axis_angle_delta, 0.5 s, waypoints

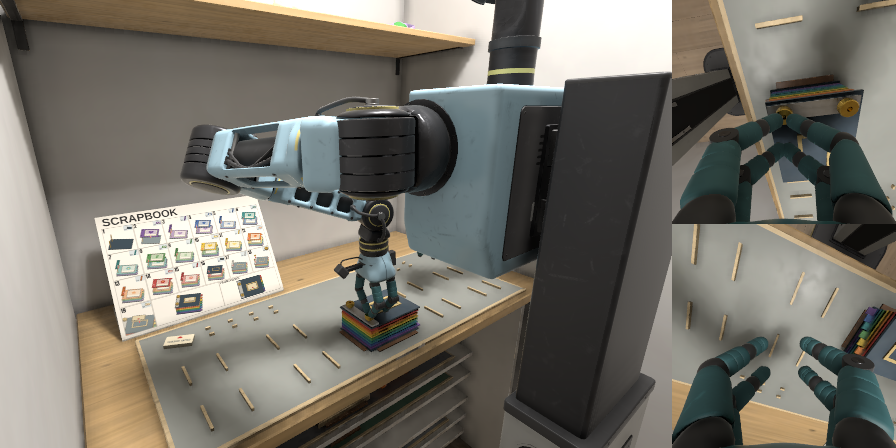R 357 -224 142, 0 0 -100, -38 92 0, 32, tips 19 -24 131, 19 24 131, -19 24 131, -19 -24 131. L 269 44 97, -1 -8 -100, 99 -14 0, 2, tips 19 10 128, 19 -9 129, -19 -5 130, -19 5 130. Base. Camera -256 520 501, 78 -55 -29, -58 -82 -1

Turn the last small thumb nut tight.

right position: 0.0 0.0 0.1; rotation: -0.15 -0.62 -0.77 0.6; gripper: 3.2; thumb: 0.0 0.0 0.0; index: 0.0 0.0 0.0; middle: 0.0 0.0 0.0; ring: 0.0 0.0 0.0
left position: -1.4 1.3 -0.2; rotation: -0.01 0.01 -1.00 66.0; gripper: 0.0; thumb: 0.0 -1.8 -1.0; index: 0.0 2.7 -1.7; middle: 0.0 2.9 -2.1; ring: 0.0 -3.0 -2.2
base: 0.0 0.0 0.0
